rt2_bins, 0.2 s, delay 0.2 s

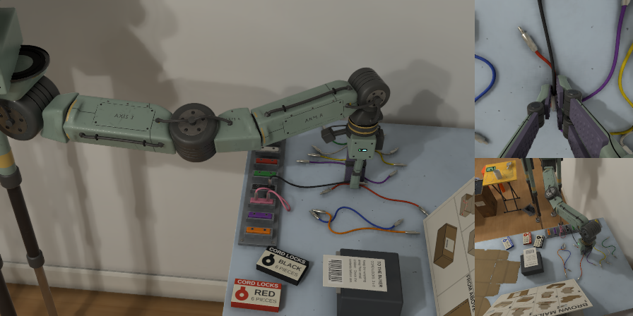R 925 -72 17, 0 0 -100, 15 99 0, 6. Base. Camera 547 -1161 1015, 8 76 -64, 99 -10 0

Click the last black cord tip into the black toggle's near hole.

0 128 128 128 128 128 128 221 128 128 128
